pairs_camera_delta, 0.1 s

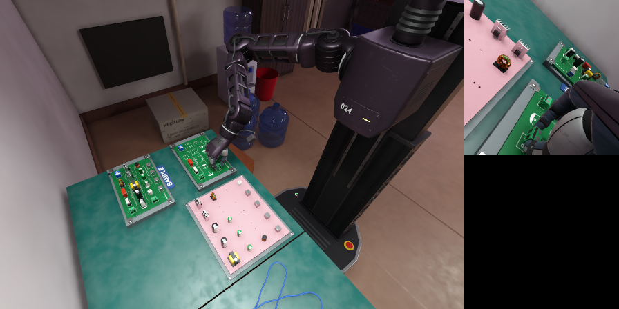R -50 37 800, 0 69 72, -83 40 -38, 5, tips 13 26 104, 13 50 106, 5 38 53, -9 35 47, -18 35 43. Base. Camera 640, 1 -69 -73

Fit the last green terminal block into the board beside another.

position x=+0 y=+0 z=+1 rotation rx=-0.3 ry=-0.5 rz=+0.1 grip=-5 thumb thumb_x=+1 thumb_y=+10 thumb_z=-3 index index_x=+1 index_y=-10 index_z=-3 middle middle_x=+0 middle_y=-1 middle_z=+1 ring ring_x=+0 ring_y=+0 ring_z=+0 little little_x=+0 little_y=+0 little_z=+0 | base forward=+0 left=+0 turn_left=+0.0
